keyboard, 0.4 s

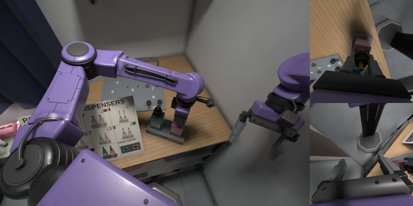R 274 390 135, -22 88 -42, -89 0 46, 94. L 110 531 305, 0 100 0, -35 0 -94, 39. Base. Head 28 54. Camera 701, 0 81 59, 100 0 0

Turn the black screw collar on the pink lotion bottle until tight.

L> z15
